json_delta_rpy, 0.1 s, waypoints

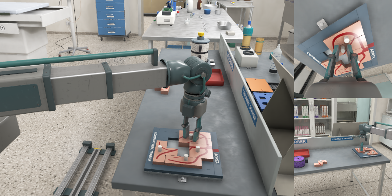R 703 306 44, 0 0 -100, 90 -44 0, 23. Base. Camera 666 -429 537, -13 89 -44, 99 15 -1

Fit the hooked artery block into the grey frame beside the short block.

{"arm": {"position": {"x": -0.1, "y": 0.0, "z": 1.1}, "rotation": {"roll": -0.1, "pitch": 0.0, "yaw": -0.5}, "grip": 0.26}}
